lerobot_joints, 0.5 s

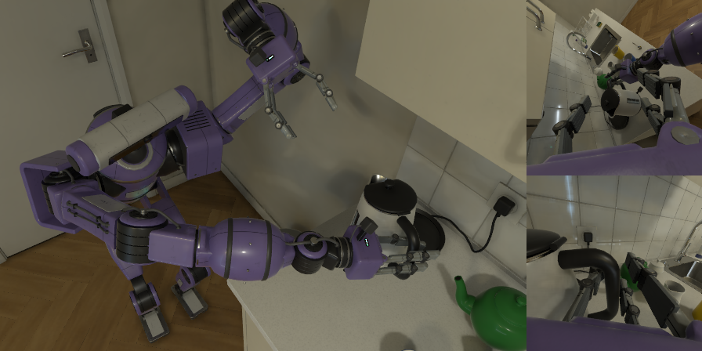R joints 148 22 -104 54 36 4 -89, 786 388 203, 47 87 -13, 87 -49 -10, 31. L joints 28 128 72 99 -85 99 10, 517 276 438, 82 10 -56, -26 -80 -53, 90. Torso joints 254. Camera 1000 -179 924, -58 41 -70, 57 82 1
{"right_j1.pos": 148.2, "right_j2.pos": 22.0, "right_j3.pos": -103.9, "right_j4.pos": 54.1, "right_j5.pos": 36.5, "right_j6.pos": 4.1, "right_j7.pos": -89.1, "right_grip.pos": 24, "left_j1.pos": 27.8, "left_j2.pos": 128.1, "left_j3.pos": 72.2, "left_j4.pos": 99.3, "left_j5.pos": -85.1, "left_j6.pos": 99.1, "left_j7.pos": 9.7, "left_grip.pos": 70, "t1.pos": 254.4}

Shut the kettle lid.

{"right_j1.pos": 150.6, "right_j2.pos": 8.3, "right_j3.pos": -105.0, "right_j4.pos": 43.3, "right_j5.pos": 45.2, "right_j6.pos": -8.3, "right_j7.pos": -89.1, "right_grip.pos": 0, "left_j1.pos": 27.8, "left_j2.pos": 128.2, "left_j3.pos": 72.2, "left_j4.pos": 99.5, "left_j5.pos": -85.2, "left_j6.pos": 99.1, "left_j7.pos": 9.9, "left_grip.pos": 78, "t1.pos": 255.2}
